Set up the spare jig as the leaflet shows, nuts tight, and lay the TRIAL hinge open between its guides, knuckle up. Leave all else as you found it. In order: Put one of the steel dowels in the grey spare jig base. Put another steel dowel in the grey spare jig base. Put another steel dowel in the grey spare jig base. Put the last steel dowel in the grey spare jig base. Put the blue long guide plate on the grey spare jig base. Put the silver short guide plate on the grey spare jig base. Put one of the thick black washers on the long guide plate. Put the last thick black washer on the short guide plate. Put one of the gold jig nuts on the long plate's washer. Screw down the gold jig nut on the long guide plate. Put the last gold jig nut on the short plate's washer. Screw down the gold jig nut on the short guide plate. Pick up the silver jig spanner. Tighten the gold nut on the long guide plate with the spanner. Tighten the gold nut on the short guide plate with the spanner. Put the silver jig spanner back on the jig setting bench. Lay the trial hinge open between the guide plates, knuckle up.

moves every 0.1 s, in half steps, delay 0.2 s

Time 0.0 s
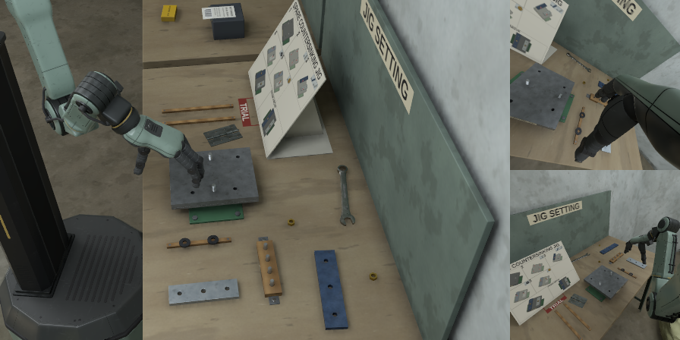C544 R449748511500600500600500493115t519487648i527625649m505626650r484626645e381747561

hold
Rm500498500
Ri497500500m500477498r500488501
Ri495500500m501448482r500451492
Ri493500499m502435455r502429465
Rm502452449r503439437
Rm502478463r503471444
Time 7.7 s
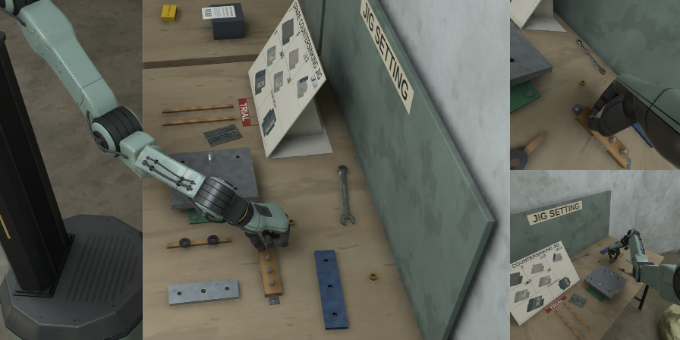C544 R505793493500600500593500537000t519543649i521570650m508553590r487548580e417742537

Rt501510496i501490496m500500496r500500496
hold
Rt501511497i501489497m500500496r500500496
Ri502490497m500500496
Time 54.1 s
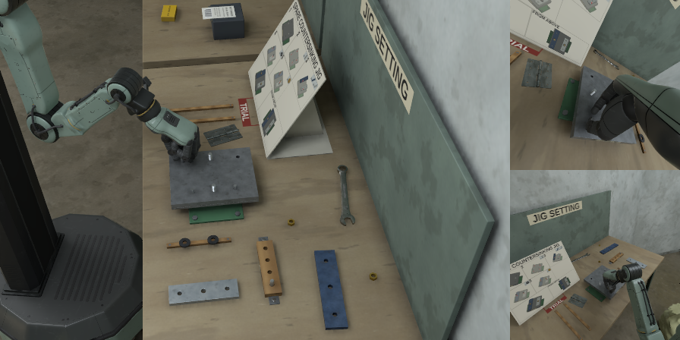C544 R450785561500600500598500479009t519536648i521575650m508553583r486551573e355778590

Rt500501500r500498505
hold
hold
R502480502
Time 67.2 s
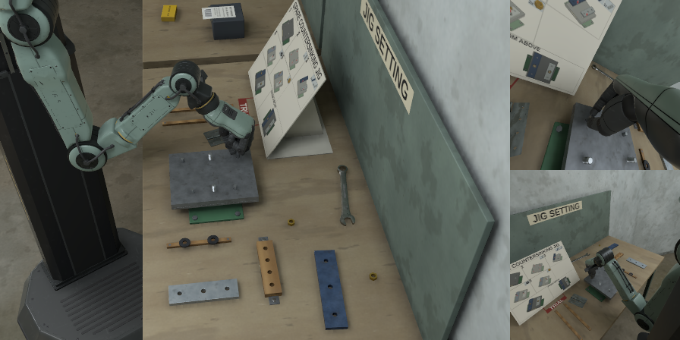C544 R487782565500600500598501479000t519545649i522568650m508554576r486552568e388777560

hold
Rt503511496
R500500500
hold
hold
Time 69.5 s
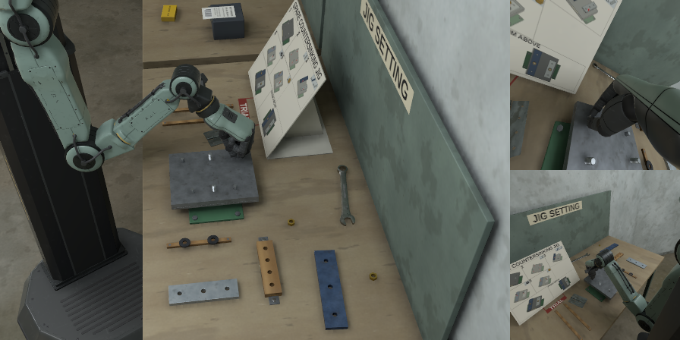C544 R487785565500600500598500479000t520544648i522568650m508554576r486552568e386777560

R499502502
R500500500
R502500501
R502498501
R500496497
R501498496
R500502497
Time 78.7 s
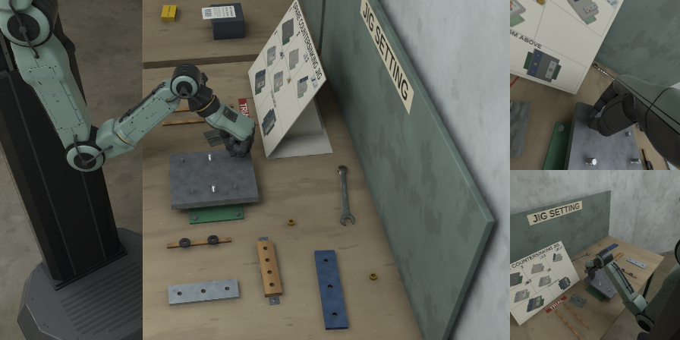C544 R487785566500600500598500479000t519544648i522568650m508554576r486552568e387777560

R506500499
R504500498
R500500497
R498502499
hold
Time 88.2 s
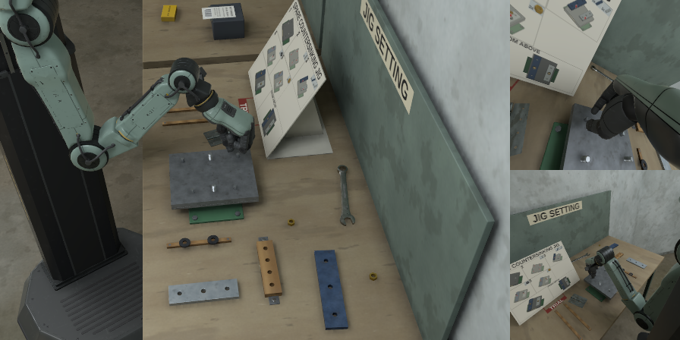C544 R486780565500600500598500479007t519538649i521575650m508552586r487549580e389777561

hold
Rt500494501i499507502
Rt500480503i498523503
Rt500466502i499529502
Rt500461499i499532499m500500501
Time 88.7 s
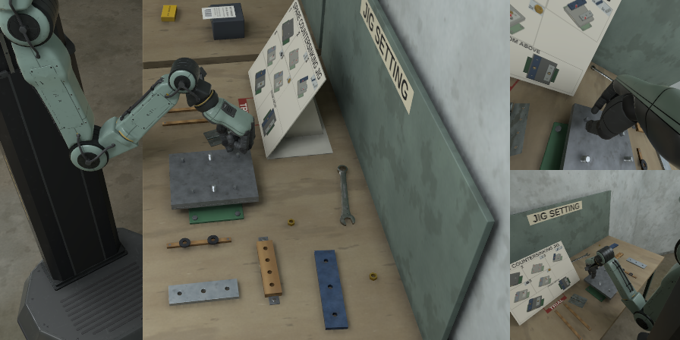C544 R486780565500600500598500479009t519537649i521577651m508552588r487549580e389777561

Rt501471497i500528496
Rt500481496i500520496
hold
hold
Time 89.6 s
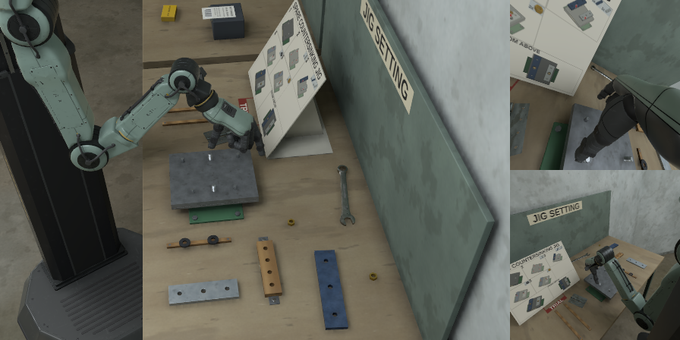C544 R486780565500600500598500479082t519487648i519625648m508552590r487549580e389777561

R522464461500498500500t500511501i500487502
R541480432500494500500t500511500i500488500
R549492416500492500500t500511500i500489500
R550500412498494499500t500511500i500490498
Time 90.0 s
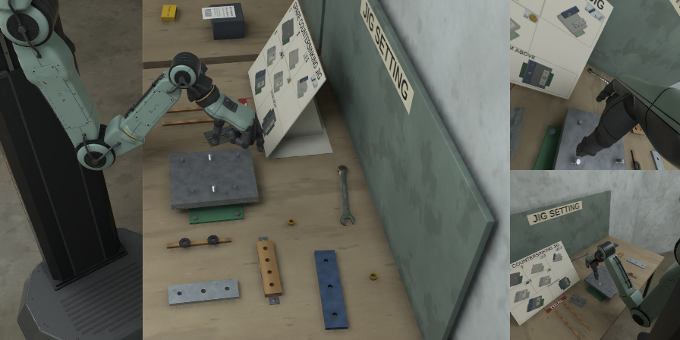C544 R488774561500600500598500480068t519496649i519614650m508552590r487549580e395776560

R549502413498494499500t500509498i500491493
R549504413500494497500t501510491i501490487
R550506412500494497500t501511485i500496492
R550506412498494499500t500504493i501497492
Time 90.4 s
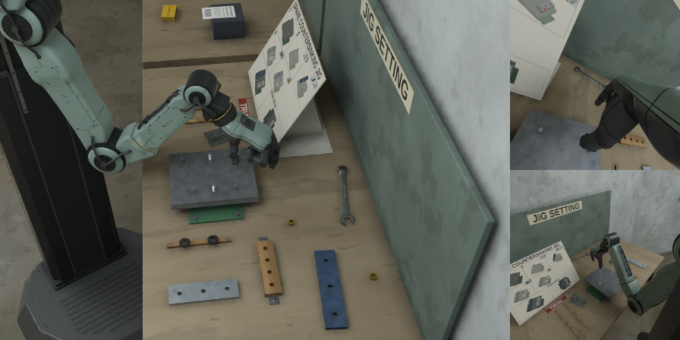C544 R499773542499600500599501485048t519509649i520600648m508552590r487549580e406773553

R550508412498494499500t500501496i501498496
R550512412498494496500t501502496i500500501
R549514413498494496500t501506494i500498502m500500498r500500498
R551516415500494497500t500501497i500499498m500501500r500499500
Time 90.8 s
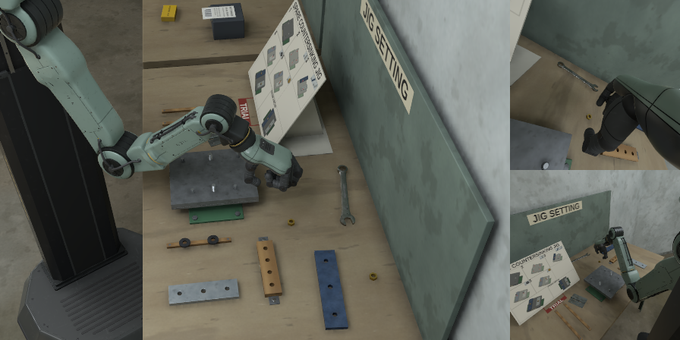C544 R512775520500600500600500491036t520518638i521593636m508552590r487549580e417767542

R551518415500494497500t499500501i500498498r500499500
R549520413497494497500t500502501i501496498m500500498r500500499
R549522413497494497500t500500499i500501499m500500501r500501500
R549522416498494496500
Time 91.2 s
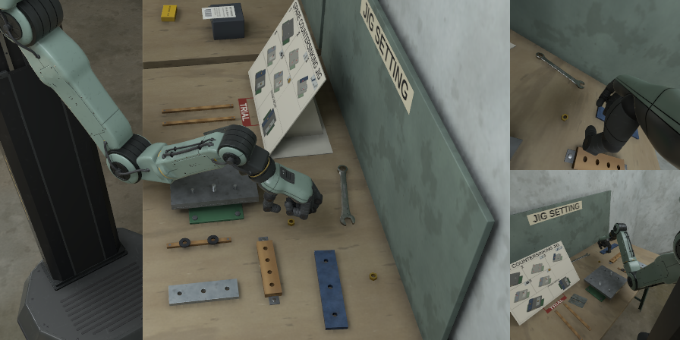C544 R523779500501600501600500497033t520520634i521592636m508553589r487548579e426759531

R547522422498494496500t500498499
R544522425498494499500r500500501
R541520432498496499500
R537518440498496496500
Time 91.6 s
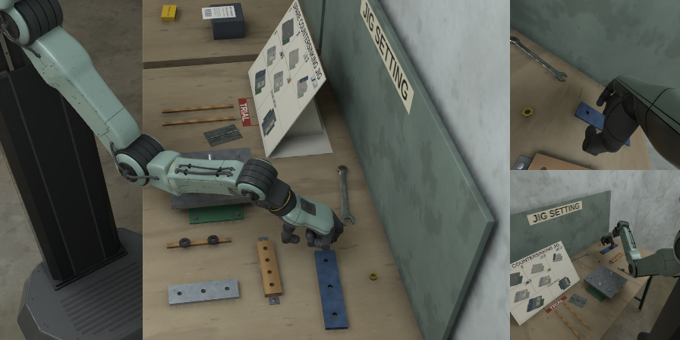C544 R533783484501600500600499501032t521521633i521592635m508553590r487549579e432751522

R532518446498496496500
R524522462
R515524479
R506516492
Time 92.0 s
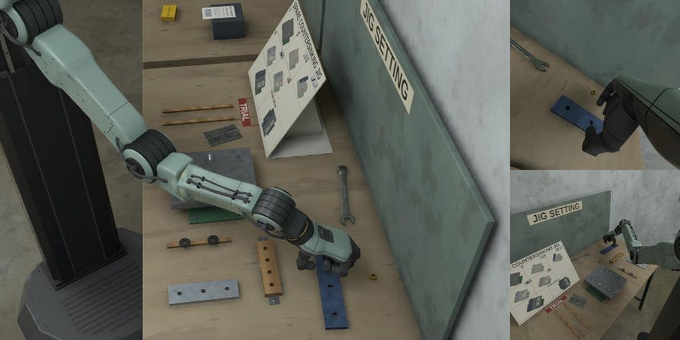C544 R541788470501600501600498505033t521521633i521592635m508553590r487549580e440738512

R503506500498500499500
hold
hold
R500516500
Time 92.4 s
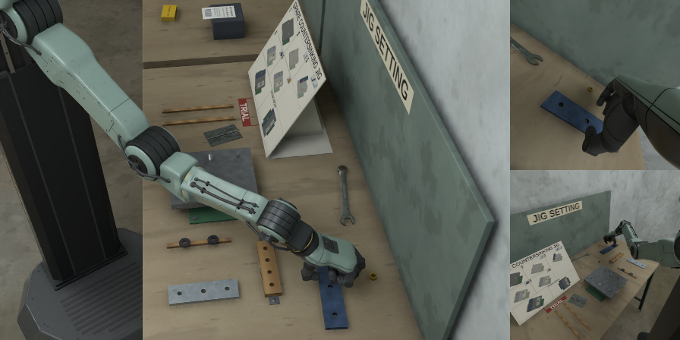C544 R543791467502600500600498505033t521521633i521592635m508553590r487549580e442735510

R500532500
R500538503
R502536501498498499500
R500528500
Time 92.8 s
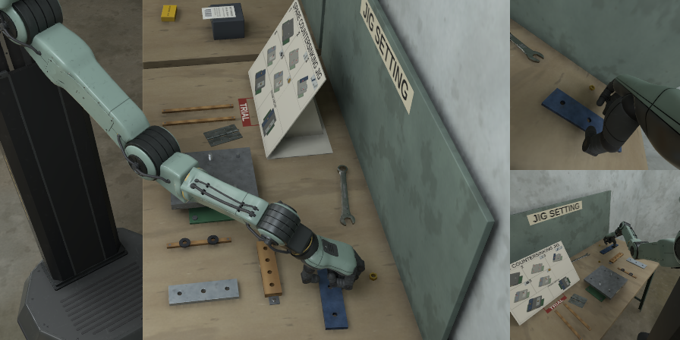C544 R543795467502600500600498505033t521521633i521592635m508553590r487549580e442735510

R498518499
R498512499
R500506500
hold
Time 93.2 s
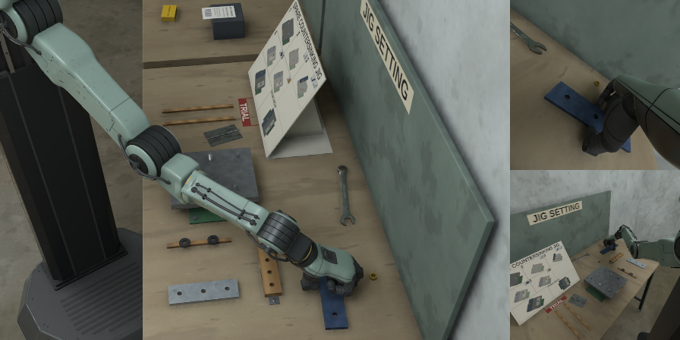C544 R543801467502600500600498506033t521521633i521592635m508553590r487549580e442734510

hold
R500508500
R499510502t501501498i501498497
R499514502t500502500i500498500m500500499r500500499
R500514500t501505499i501495499m500500497r500500497
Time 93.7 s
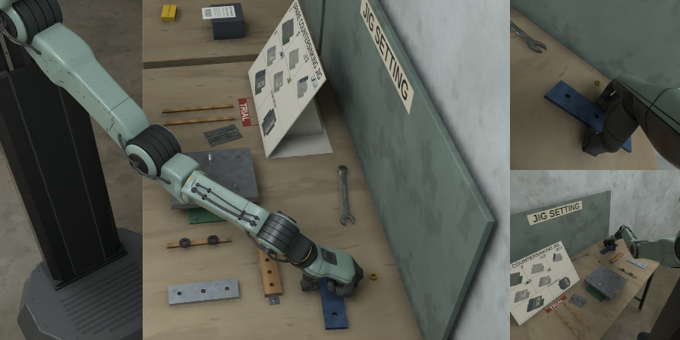C544 R543801467503600499600497506033t521520632i521592635m508553590r487549580e442734510

R502512501t501500499i500500499m500499500r500499500
R499514502t501501499m500500501r500500501
Rt500504500i500497499m500499500r500500501
Rt501509500i501492499m500500496r500500497
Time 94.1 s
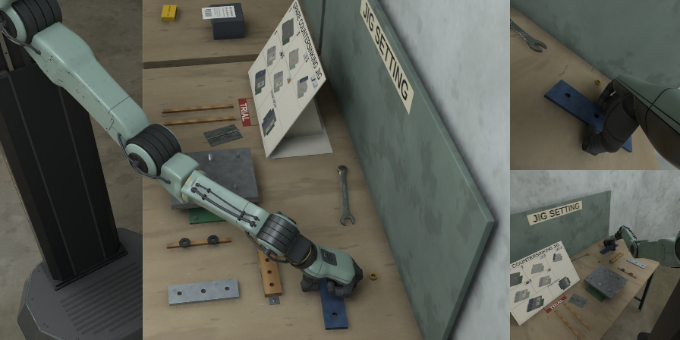C544 R543802467503600499600497506030t521522631i522589633m508553588r487548578e443733510

Rt500511500i501489499
Rt501509500i501492499m500500496r500500496
Rt501509498i501492497m500500496r500500496
Rm500500496
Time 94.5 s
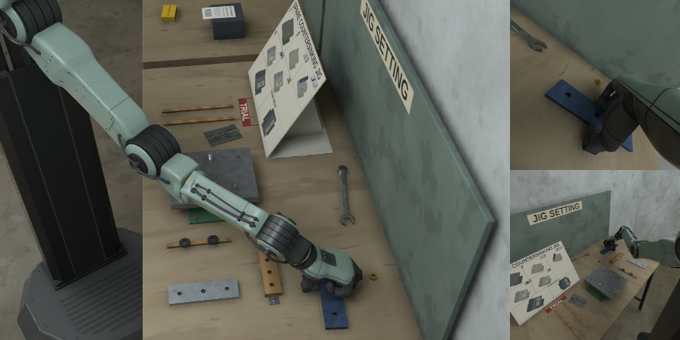C544 R543802467503600499600497506027t521524630i522588632m508552586r487548577e442734510

Rm500500496r500500497
Rt501507499i501494499m500500496r500501497
R500510503t500503500i500498500m500500496r500501497
R500514503t501502500i500499500r500501497
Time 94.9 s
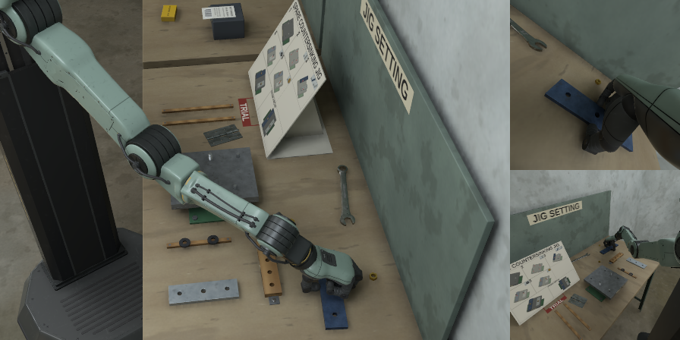C544 R543802467503600499600497506027t521524629i522588631m508552581r487548573e442734510

Rt500501500m500500499r500500499
Rt500501500i500499500m500500502r500499502
Rt501506498i501493498m500500511r500499509
Rt501512497i502488496m500500507r500500505
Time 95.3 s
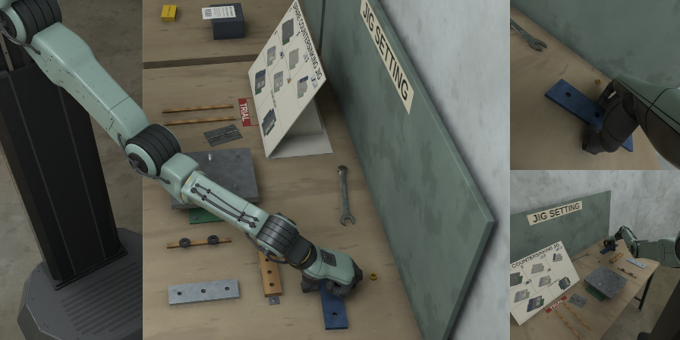C544 R543803467503600499600497506027t521524629i522588631m508552578r487549570e442733510

Rt502517495i503483494m500501501r500502500
Rm500500496r500500497
Rm500500496r500500497
R500512503m500500496r500501497
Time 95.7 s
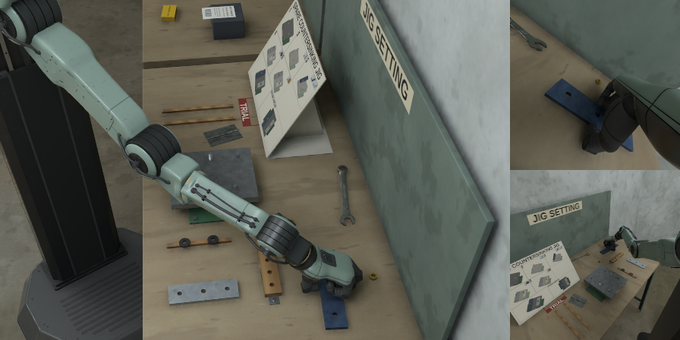C544 R543803466503600499600497506027t522524628i522588630m508553584r487550574e443733510

Rr500501497
Rm500500496r500501497
Rm500501497r500501497
R500510503
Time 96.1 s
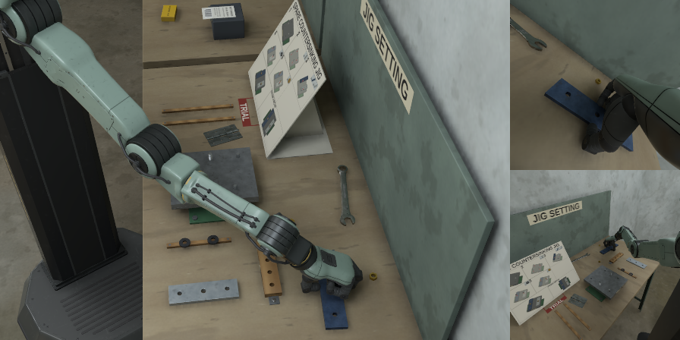C544 R543803466502600499600498506027t522524629i522588630m508553579r487550570e443733510

R500504503
R500498503
R500492503
R500486503
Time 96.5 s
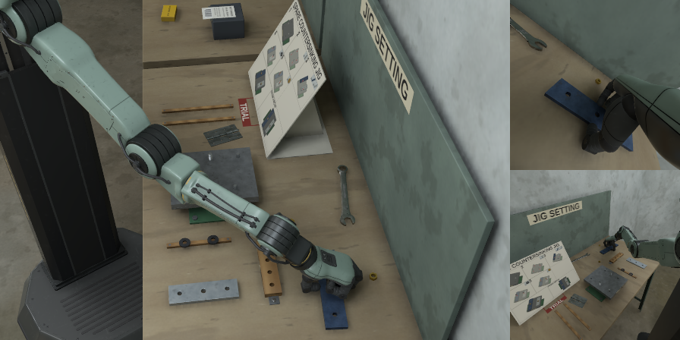C544 R543803466502600499600498506027t522524629i522588630m508554576r487551568e443733510

R500480503
R500476500
R501474498
R501472498
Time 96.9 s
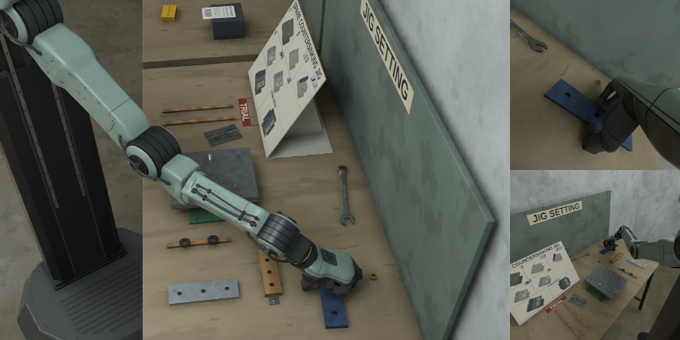C544 R543802467502600500600498506027t522524629i522587630m508554576r487551568e442735510

R500480500
hold
hold
hold
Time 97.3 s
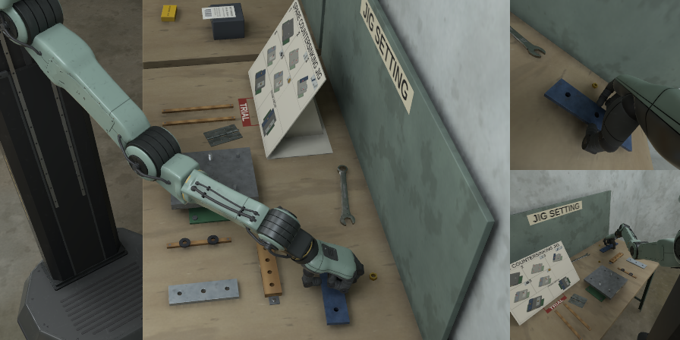C544 R543798467502600499600498506027t522524629i522587630m508554576r487551568e442735511

hold
hold
R498490499
hold
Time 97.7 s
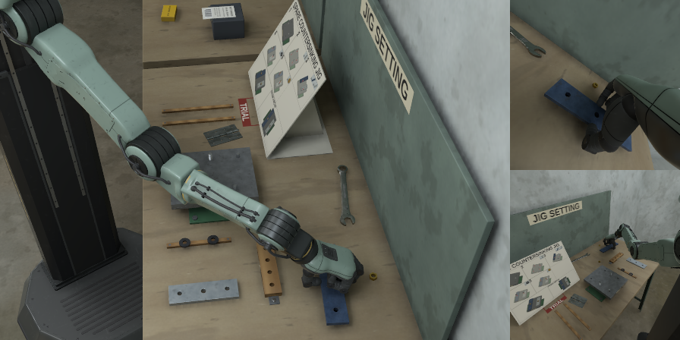C544 R543798467502600499600498506027t522524629i522587630m508554576r487551568e442735510

hold
R499494502
hold
hold
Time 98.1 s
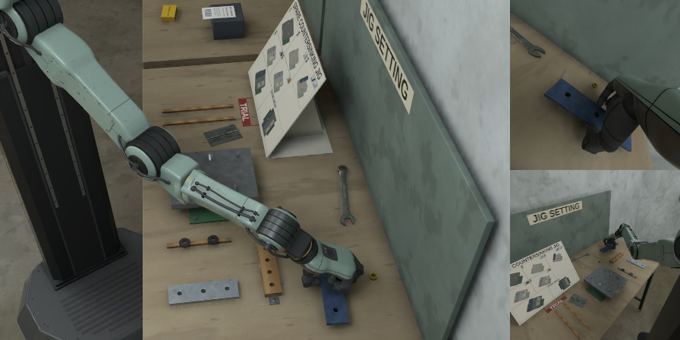C544 R543798467503600499600498506027t522524629i522587630m508554576r487551568e442735510

R499486502e500492500
R499472502e500480500
R500456500e500466500
R497446500e500462500
R497444500e500460500
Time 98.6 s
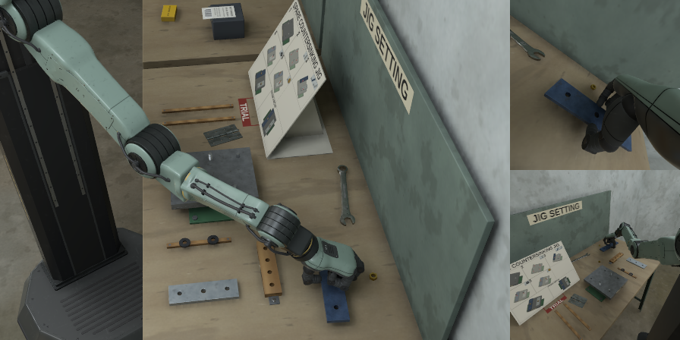C544 R543793467503600499600497506027t522524630i522587631m508554576r487551568e442731510

R499450502e500460500
R499456502e500460500
R499456502e500460500
R499452502e500460500
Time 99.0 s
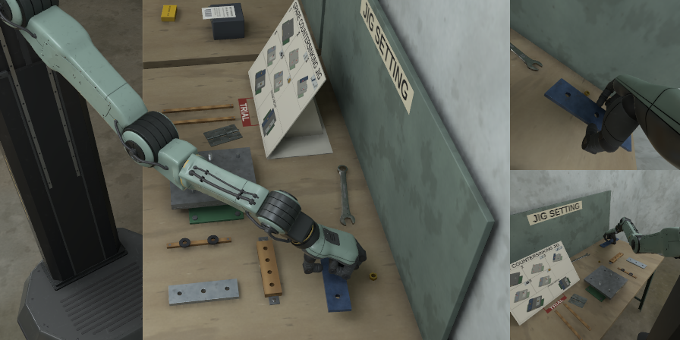C544 R543783467503600499600497506027t522524630i522587631m508554576r487551568e441722511

R500454500e500460500
R498458499e501460498
R497458500e500462500
R499458502e500460500
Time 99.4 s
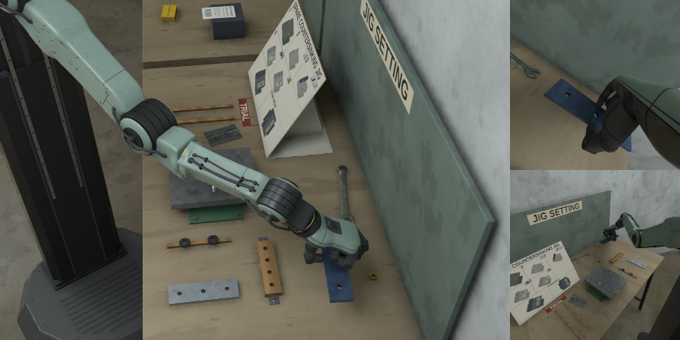C544 R543774467503600499600498506027t522524630i522587631m508554576r487551568e441713511

R499468502e500460500
R499482502e501476498
hold
hold
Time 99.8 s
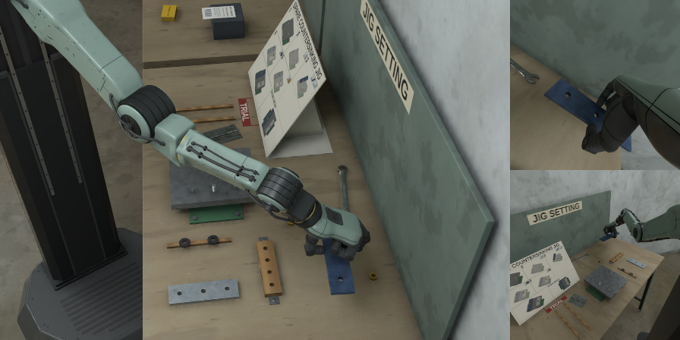C544 R543769467503600499600498506027t522524630i522587630m508554576r487551568e442706510

hold
hold
hold
B493500507
B479500519
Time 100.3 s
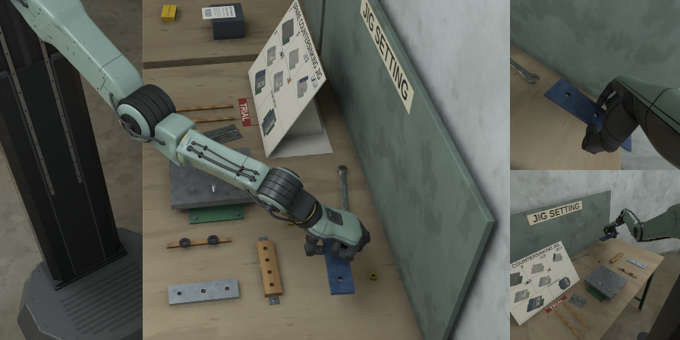C544 R543769467502600500600498506027t522524630i522587631m508554576r487551568e442706511

R498490506 B466499531
R495484514 B458499539
R498484514499500499500 B455498541
B459499538
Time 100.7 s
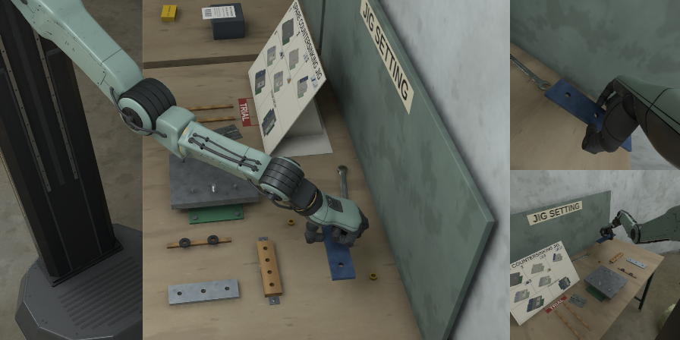C544 R544769487502600500599498513027t522524630i522587631m508554576r487551568e439706528

B469499528
R499498487 B482500516
R501498489
hold
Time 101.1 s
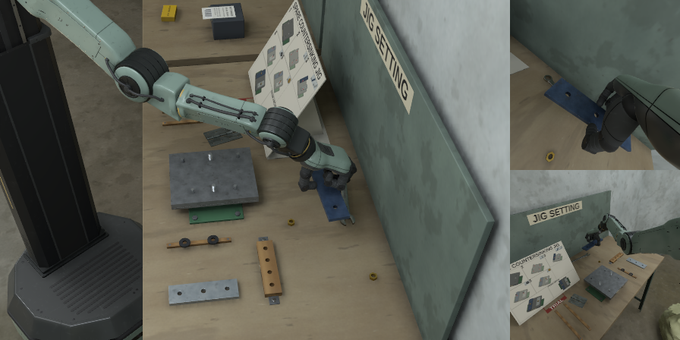C544 R541768521503600500597497523027t522524630i523587631m508554576r487551568e434706546

hold
hold
hold
R482494510500510500500
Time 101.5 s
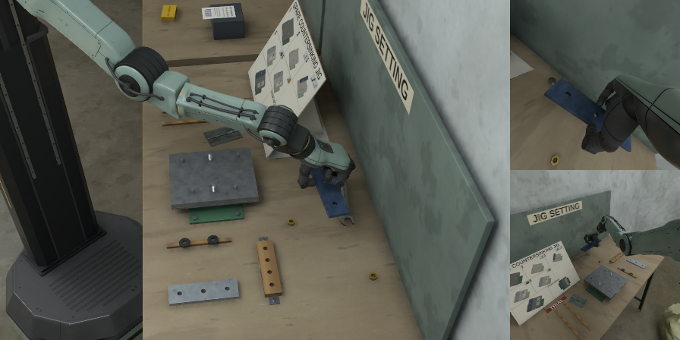C544 R541769520503600500597497523027t522524630i523587631m508554576r487551568e434706546

R470500517500518500500
R461504522500522500500
R458498525500528500500
R451500531500532500500
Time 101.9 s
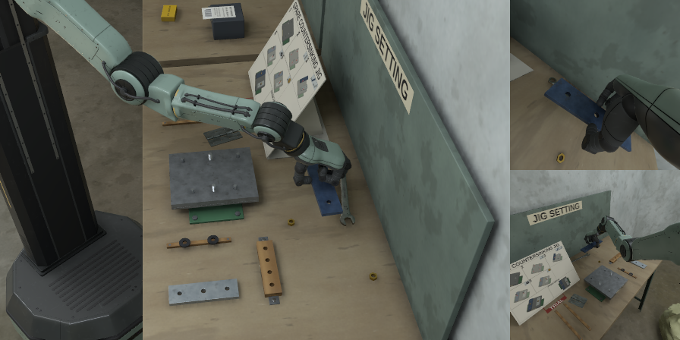C544 R538769522503600500599497516027t522524630i523587631m508554576r487551568e429713549

R446502535500534500500
R442502533500536500500
R443502532500538500500
R445504534501540502500
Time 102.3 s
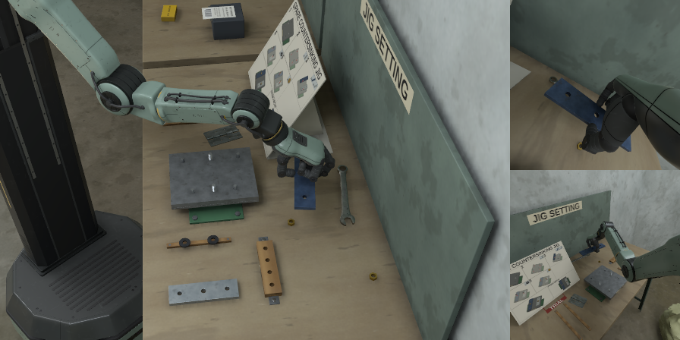C544 R526771529503600499599497489027t522524630i523587631m508554576r487551568e413731561

R446504535500540503500
R446504532498540501500
R448502531500538500500
R446502532501536502500
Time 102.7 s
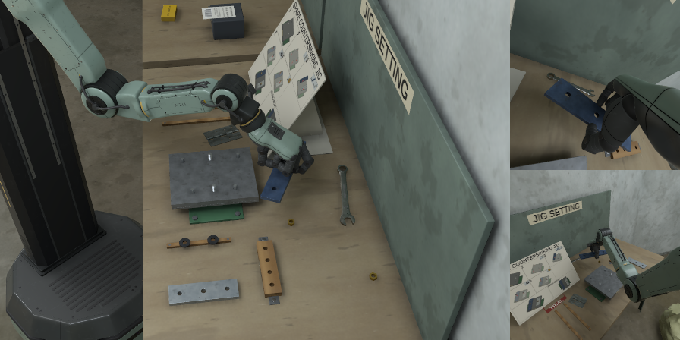C544 R515772535503600499593497463027t522524630i523587631m508554576r487551568e404737568

R440504535500536503500
R436506539500536503500
R433506541500538503500
R433506541498538501500t500517494i502485495m500501499r500501499
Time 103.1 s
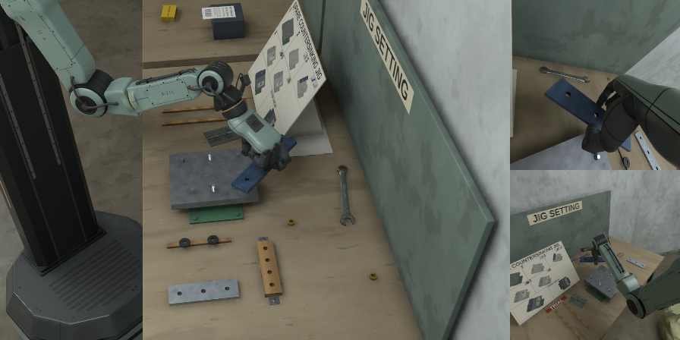C544 R501774544503600498576497435027t522524630i523587631m508554576r487551568e391744577

R434506540498538501500
R437506537501540502500
R439506536501540502500
R439506536500540503500
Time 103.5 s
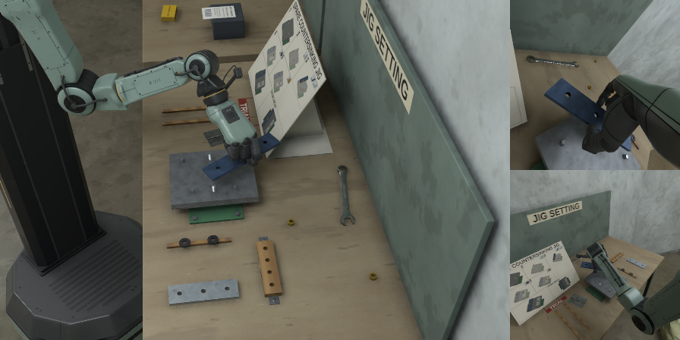C544 R488776551503600497557496418027t521524629i522587631m508554576r487552567e384746581

R439506536501540504500
R440504535500538503500
R452512527500530503500
R470520517501518502500
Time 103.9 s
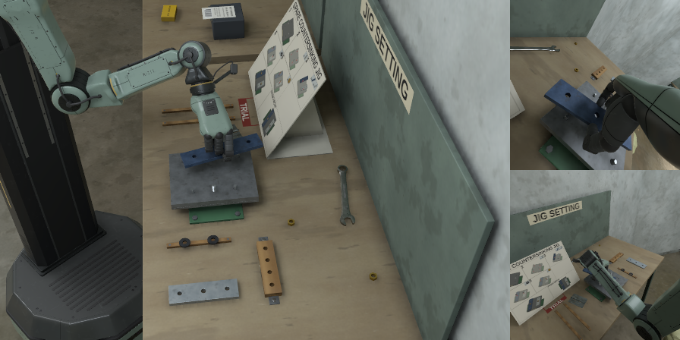C544 R473778560502600497526497403027t521525629i522587631m508555576r487552567e377747584

R487516506501510502500
R496504501
R498496501500500503500
hold
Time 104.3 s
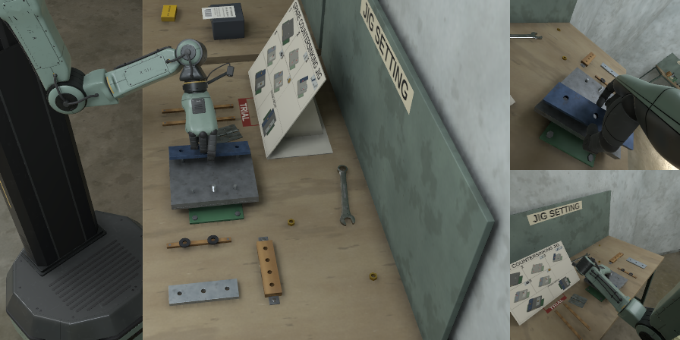C544 R468782563502600497513497401027t521525630i522587631m508555576r487552567e375747584

hold
hold
hold
R500496500502500499500
